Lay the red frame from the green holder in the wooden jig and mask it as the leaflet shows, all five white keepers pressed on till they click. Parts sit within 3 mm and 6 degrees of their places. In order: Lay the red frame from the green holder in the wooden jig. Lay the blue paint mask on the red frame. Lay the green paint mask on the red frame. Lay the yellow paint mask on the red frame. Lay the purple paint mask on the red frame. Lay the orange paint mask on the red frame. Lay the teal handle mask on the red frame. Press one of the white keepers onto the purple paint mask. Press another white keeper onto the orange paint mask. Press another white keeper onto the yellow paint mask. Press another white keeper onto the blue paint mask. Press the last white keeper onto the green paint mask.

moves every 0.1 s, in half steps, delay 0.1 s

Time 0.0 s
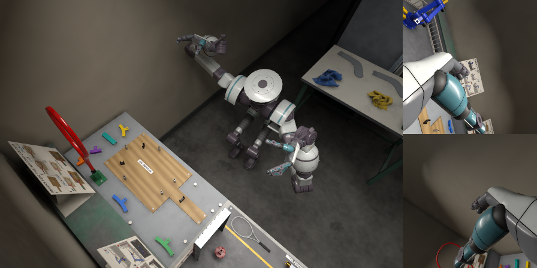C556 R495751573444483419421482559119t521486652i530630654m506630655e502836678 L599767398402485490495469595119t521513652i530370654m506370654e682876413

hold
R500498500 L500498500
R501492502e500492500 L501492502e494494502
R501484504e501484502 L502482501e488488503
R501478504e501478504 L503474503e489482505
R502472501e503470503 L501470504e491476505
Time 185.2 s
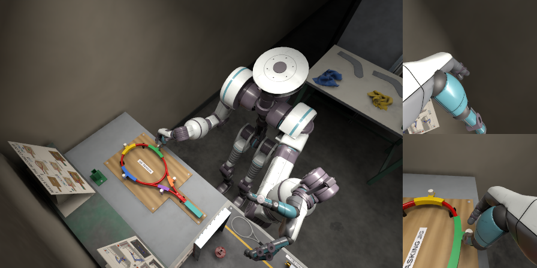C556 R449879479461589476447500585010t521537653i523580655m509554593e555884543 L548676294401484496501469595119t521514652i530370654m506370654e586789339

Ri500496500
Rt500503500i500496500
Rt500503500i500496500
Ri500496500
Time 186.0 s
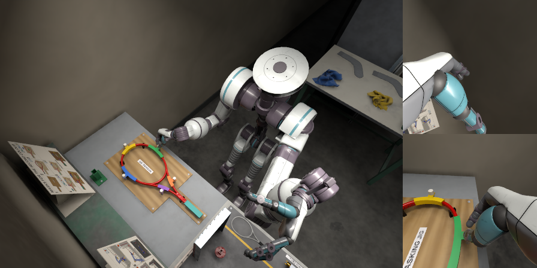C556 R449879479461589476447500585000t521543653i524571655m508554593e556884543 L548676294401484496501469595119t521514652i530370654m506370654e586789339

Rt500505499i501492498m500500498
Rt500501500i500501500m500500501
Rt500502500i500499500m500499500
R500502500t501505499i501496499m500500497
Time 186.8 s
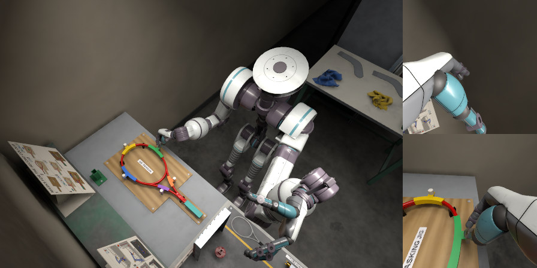C556 R449880479461589476447500585000t522546653i525569654m508554593e555884544 L548676294401484496501469595119t521514652i530370654m506370654e586789339

R500514500
R500516500t499500500
R498518501t498500500
R498520501
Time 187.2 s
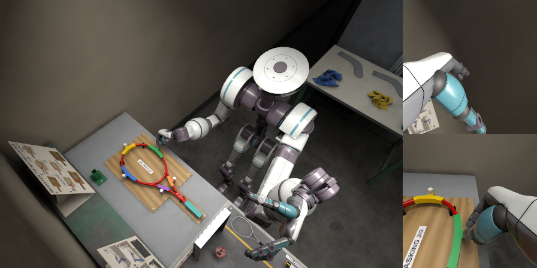C556 R449881479461589476447500585000t523546653i524571655m508554593e556883544 L548676294401484496501469595119t521514652i530370654m506370654e586789339

Rt496499500
hold
Rt494499500
Rt494498500
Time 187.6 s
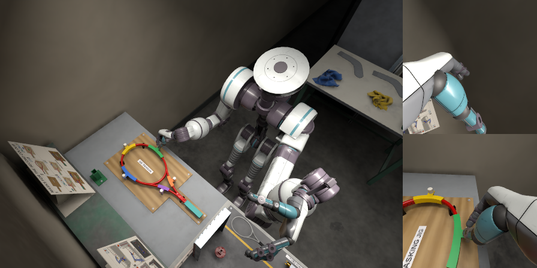C556 R450881479461589475447500585000t524547653i524571655m508554593e557883544 L548676294401484496501469595119t521514652i530370654m506370654e586789339

R496516501t494495501i500501500
R496504499t493491501i499506500
R496492499t493486501i499511500
R498492499t492481500i498513500
R499494498t498484499i498511500
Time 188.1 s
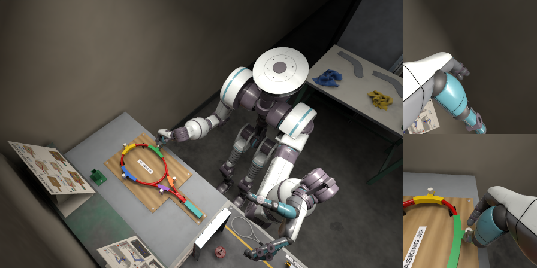C556 R449880479461589476447500585010t518536654i523579655m509554593e556884543 L548676294401485496501469595119t521514652i530370654m506370654e586789339

Rt503493500i499507500
R500494500500498500500t505499500
R501474496500492500500e480496510
R501456489502484499500e467492516
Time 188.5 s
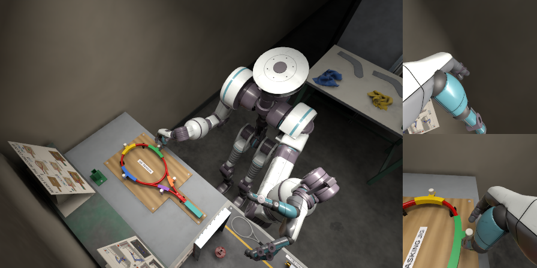C556 R449880479461589476447500585024t520526653i522588655m509554593e556884543 L548676294401484496501469595119t521514652i530370654m506370654e586789339

R502458479504466501500e467486537
R504470470504450501500t500501500e472476560
R506482469504442501500e474470576
R505484467503440503500e474464581
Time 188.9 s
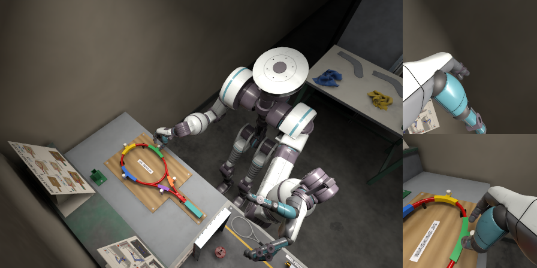C556 R450871473469590469425497566023t521527653i522588655m509554593e549881551 L548676294401485496501469595119t521514652i530370654m506370654e586789339

R505492467503440503500e472460583
R505494467503440503500e468454584
R504494470501440504500e466446583
R504494472499440504500e462440582
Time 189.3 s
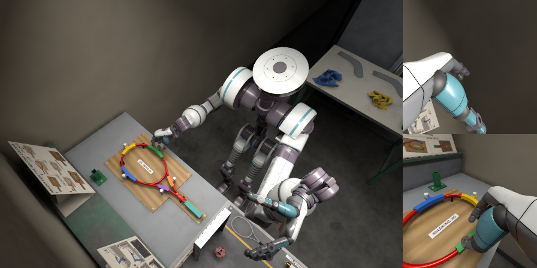C556 R452869465483591462404493527023t521528653i522588655m509554593e542872568 L548676294401484496501469595119t521514652i530370654m506370654e586789339

R504496472499440504500
R505498474499440504500
R503500476499440504500
R502500479499440504500
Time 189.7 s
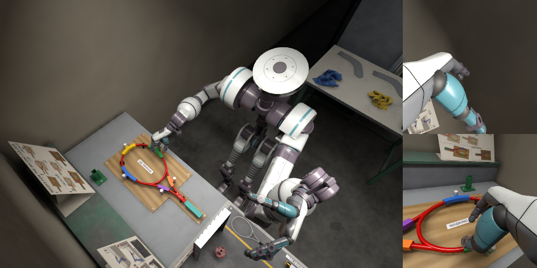C556 R454868459497591459402490483023t521528653i522588655m509554593e531859584 L548676294401484496501469595119t521514652i530370654m506370654e586789339

R501502481497446503500
R499500488497456503500
R498500494496474501500
hold
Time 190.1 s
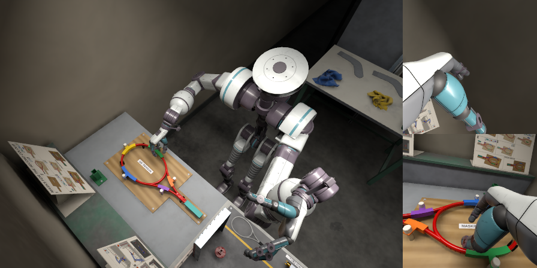C556 R454869455509591461415487450023t521528653i522588655m509554593e518842595 L548676294401485496501469595119t521514652i530370654m506370654e586789339

hold
R500500500500500500500
hold
R499500502t500499500i500501500
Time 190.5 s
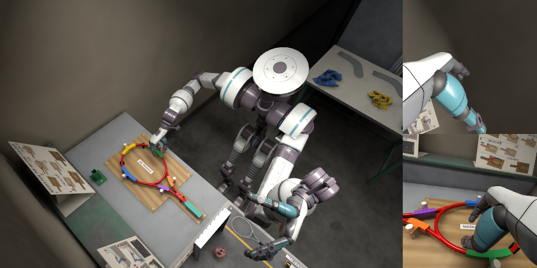C556 R455869455510591460415487448023t521528653i522588655m509554593e517839596 L548676294401484496501469595119t521514652i530370654m506370654e586789339

R496494516t500495500i499505500
R493484531t500492500i499508500
R488472551t500490500i499510500
R484464567t500489500i500511500
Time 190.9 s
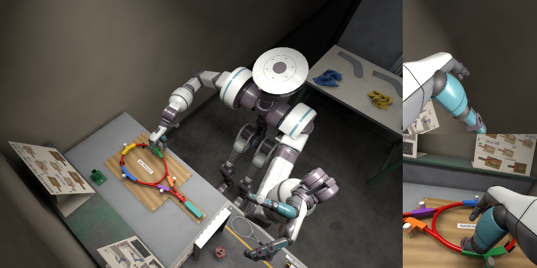C556 R453866460510591460415487448032t521522653i522594655m509554593e518837599 L548676294401484496501469595119t521514652i530370654m506370654e586789339

R479458579t500490500i500510500
R477454584t500493500
R477454584
R478456581
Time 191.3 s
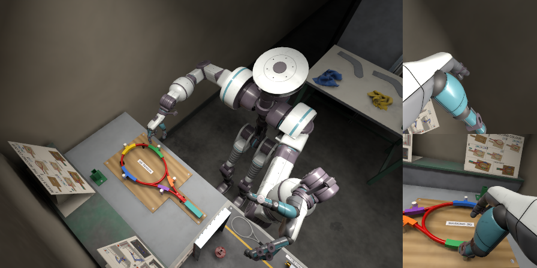C556 R449857477510591460416486448048t521511653i521605655m509554593e525827609 L548676294401484496501469595119t521514652i530370654m506370654e586789339

R482460572
R486468558e526472524
R489478541e519484515
R493486525e510492507
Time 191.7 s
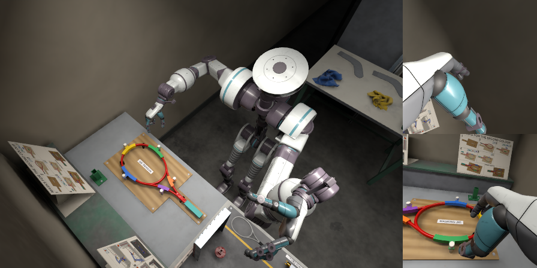C556 R446849491510591460416486448049t521510653i521606655m509554593e533820616 L548676294401485496501469595119t521514652i530370654m506370654e586789338

R495492512
R500506506
hold
hold
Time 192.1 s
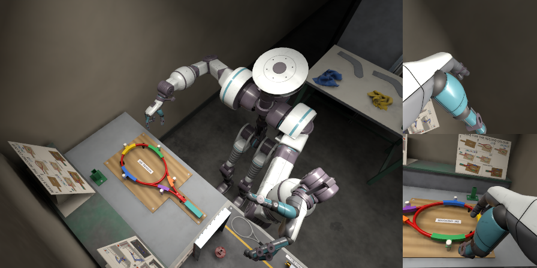C556 R445847494510591460416487448049t521510653i521606655m509554593e535819617 L548676294401484496501469595119t521514652i530370654m506370654e586789338

hold
hold
hold
hold
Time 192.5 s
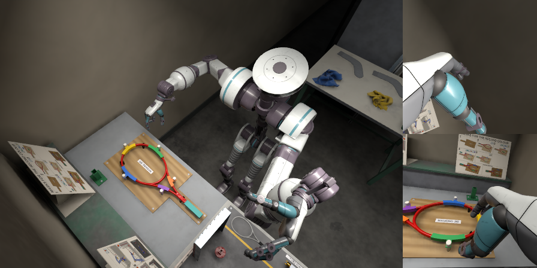C556 R445847494510591460416487448049t521510653i521606655m509554593e535819617 L548676294401484496501469595119t521514652i530370654m506370654e586789338

hold
hold
hold
hold
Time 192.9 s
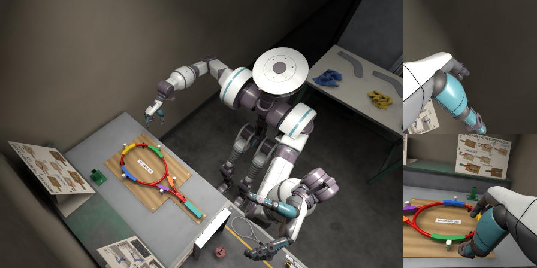C556 R445847494510591460416487448049t521510653i521606655m509554593e535819617 L548676294401484496501469595119t521514652i530370654m506370654e586789338

hold
hold
hold
hold
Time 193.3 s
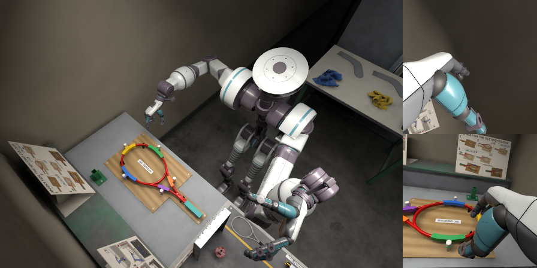C556 R445847494510591460416487448049t521510653i521606655m509554593e535819617 L548676294401484496501469595119t521514652i530370654m506370654e586789338

done
